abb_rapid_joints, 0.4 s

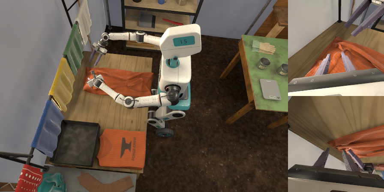R joints 75 25 -61 43 97 -61 -49, 734 -149 877, 41 59 -69, -82 58 0, 56. L joints 74 10 -76 45 -87 42 -24, 726 -20 828, 45 -58 -67, -75 -65 6, 46. Torso joints 282. Base. Camera 264 866 2304, -1 -46 -89, -99 -9 6
T_ROB_R: MoveAbsJ [75.2,24.7,-61.5,42.9,97.4,-61.0,-48.6], vmax, fine, tool0;
T_ROB_R: g_MoveTo 55.6;
T_ROB_L: MoveAbsJ [74.3,10.4,-76.2,44.8,-87.4,42.5,-24.4], vmax, fine, tool0;
T_ROB_L: g_MoveTo 45.9;
Set_torso [281.7];
Set_base [0.0,0.0,0.0];

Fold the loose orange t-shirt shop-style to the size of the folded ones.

T_ROB_R: MoveAbsJ [75.2,24.7,-61.4,42.8,97.4,-61.0,-48.6], vmax, fine, tool0;
T_ROB_L: MoveAbsJ [73.6,9.7,-76.0,43.3,-87.2,41.9,-25.7], vmax, fine, tool0;
